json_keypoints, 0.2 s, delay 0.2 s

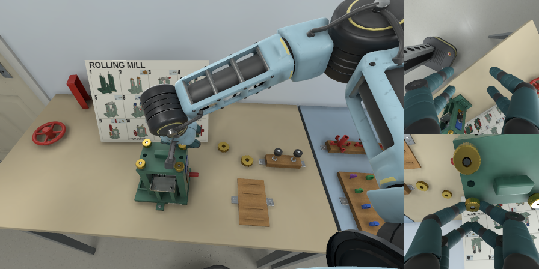R 460 -65 1051, 40 -18 -90, 42 91 0, 16, tips 18 -14 130, 19 18 131, -19 5 127, -19 -5 127. L 334 399 1128, -1 -1 -100, 87 50 -1, 56, tips 19 36 131, 19 -36 131, -19 -36 131, -19 36 131. Base. Camera 125 -20 1486, 60 -17 -78, -28 -96 0
{"right": {"points": [412.3, -43.6, 1158.8, 452.3, -81.6, 1050.7, 467.4, -48.8, 1050.8], "thumb": [18.1, -14.4, 130.5], "index": [18.6, 17.9, 131.1], "middle": [-18.6, 4.9, 126.8], "ring": [-18.6, -4.7, 126.9]}, "left": {"points": [334.9, 399.4, 1248.4, 367.2, 417.6, 1128.1, 301.2, 379.8, 1128.7], "thumb": [18.8, 36.0, 130.7], "index": [18.6, -36.2, 130.8], "middle": [-18.6, -36.4, 131.2], "ring": [-18.6, 35.7, 130.9]}, "base": [0.0, 0.0, 0.000]}

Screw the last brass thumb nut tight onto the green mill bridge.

{"right": {"points": [442.4, -20.7, 1159.3, 438.3, -73.6, 1051.2, 459.4, -70.9, 1051.1], "thumb": [18.2, 12.6, 115.5], "index": [18.6, -23.2, 104.1], "middle": [-18.6, -22.1, 107.8], "ring": [-18.6, 22.3, 107.9]}, "left": {"points": [335.3, 400.0, 1248.0, 367.8, 418.2, 1127.7, 301.5, 380.3, 1128.3], "thumb": [18.8, 36.2, 130.7], "index": [18.6, -36.5, 130.9], "middle": [-18.6, -36.5, 130.9], "ring": [-18.6, 36.6, 130.8]}}
